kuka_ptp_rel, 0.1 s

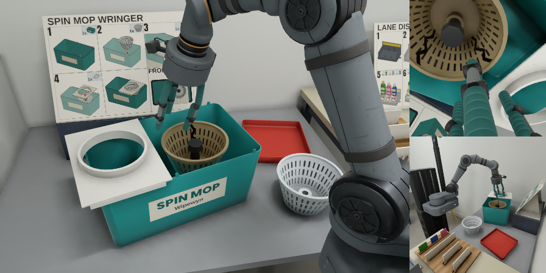R joints -73 40 26 84 -11 65 95, 483 428 247, 17 23 -96, -98 -9 -20, 62. Torso joints 672. Camera -190 466 691, 79 -14 -59, -16 -99 2

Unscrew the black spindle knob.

PTP_REL {A1 0.26, A2 0.19, A3 1.00, A4 -1.50, A5 -2.28, A6 3.21, A7 7.08}
GRIP(64.5)
